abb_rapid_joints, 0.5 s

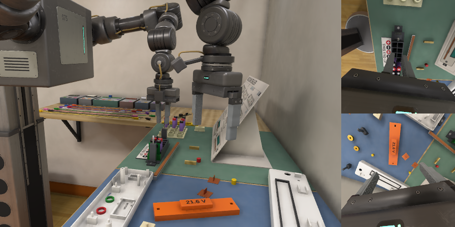R joints 116 33 -129 92 -66 20 116, 570 -322 193, 0 0 -100, -50 86 0, 110. L joints 103 0 -115 107 -62 5 87, 437 22 112, 1 0 -100, 95 -30 1, 21. Torso joints 765. Camera 494 -833 337, -3 97 -23, 100 4 3
T_ROB_R: MoveAbsJ [115.6,32.8,-128.5,91.7,-65.5,20.3,115.8], vmax, fine, tool0;
T_ROB_R: g_MoveTo 110.0;
T_ROB_L: MoveAbsJ [103.2,0.3,-115.2,106.8,-62.4,5.3,87.3], vmax, fine, tool0;
T_ROB_L: g_MoveTo 20.6;
Set_torso [764.5];

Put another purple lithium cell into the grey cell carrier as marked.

T_ROB_L: MoveAbsJ [106.8,15.5,-123.7,107.7,-58.0,7.3,48.2], vmax, fine, tool0;
T_ROB_L: g_MoveTo 29.5;
